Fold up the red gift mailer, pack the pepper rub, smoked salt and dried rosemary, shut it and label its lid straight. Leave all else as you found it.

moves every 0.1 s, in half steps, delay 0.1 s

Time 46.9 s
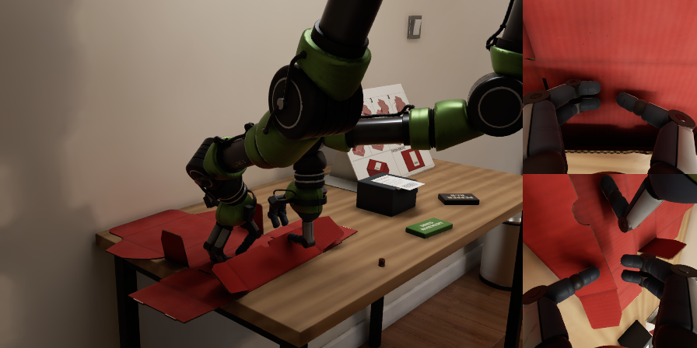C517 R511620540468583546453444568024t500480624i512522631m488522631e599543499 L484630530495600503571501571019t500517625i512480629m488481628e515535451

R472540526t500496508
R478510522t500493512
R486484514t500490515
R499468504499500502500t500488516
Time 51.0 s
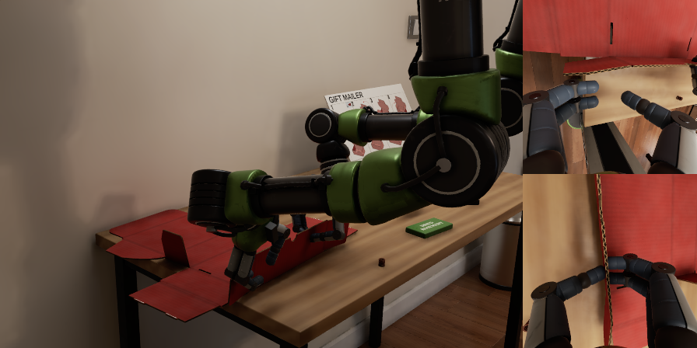C517 R522618528458590491427472562000t500488626i512503629m488501628e604544500 L499615483512591539565463567028t500523630i512478630m488478631e551543407

hold
R503498497
hold
hold
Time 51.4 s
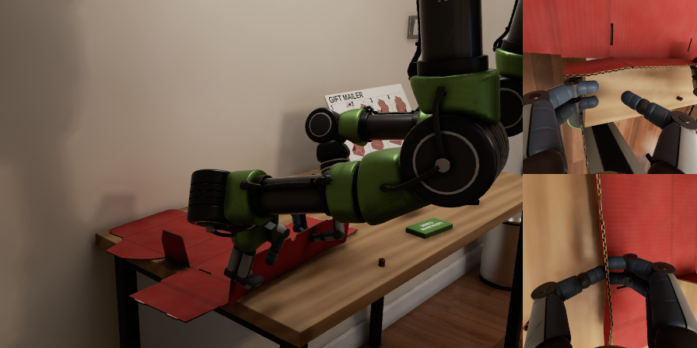C517 R522618528458590491427472562000t500488626i512502629m488501628e604544500 L498615483512591539565463567028t500523630i512478630m488478631e551543407

hold
hold
R500502500 L495498502
R500506500 L490498505
R497506503 L485496507
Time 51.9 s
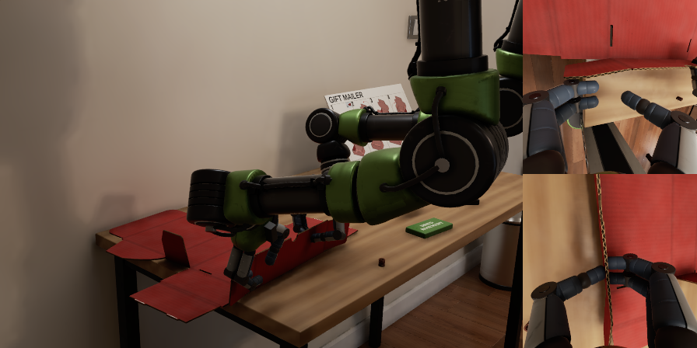C517 R522619528458590491427472562000t500488626i512502629m488501628e604544500 L498615483512591539565463567028t500523630i512478630m488478631e551543408

R496504505499500497500 L481496510501498498500
R493502508497500497500i500487491m500489494 L464494517508500494500
R493504508 L446492528515502488500
R494504506497500497500 L438492544517504489500
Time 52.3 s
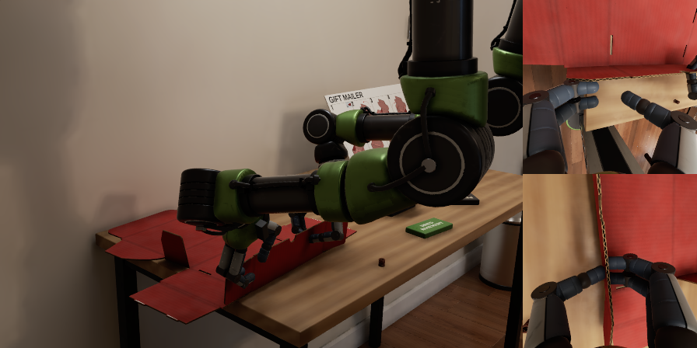C517 R521619529459591490426473562000t500488626i512502629m488501628e603543501 L494614486513590541564460566028t500523630i512478630m488478631e547544410

L442494558515504493500
L460496571
L480498580
L506498580503500503500
